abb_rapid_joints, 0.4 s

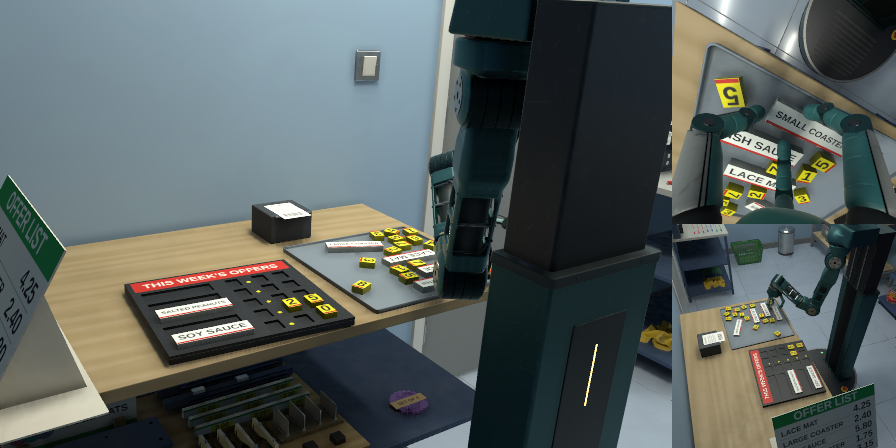R joints 32 8 123 -35 -105 -138, 332 -230 821, -1 0 -100, 2 100 0, 52, tips 0 -34 152, 30 17 153, -30 17 153. Torso joints 607. Base. Camera -674 781 1377, 79 -52 -32, -54 -84 5
MoveAbsJ [32.0,7.6,123.2,-35.0,-104.8,-138.0], vmax, fine, tool0;
g_MoveTo 52.1;
Set_thumb [0.0,-34.0,152.0];
Set_index [30.0,17.3,152.9];
Set_middle [-29.8,17.2,152.8];
Set_torso [606.8];
Set_base [0.0,0.0,0.0];

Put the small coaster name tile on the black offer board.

MoveAbsJ [31.7,6.4,122.7,-35.0,-103.4,-136.1], vmax, fine, tool0;
g_MoveTo 52.0;
Set_thumb [0.0,-33.5,152.0];
Set_index [29.3,17.3,152.5];
Set_middle [-29.9,16.7,152.8];
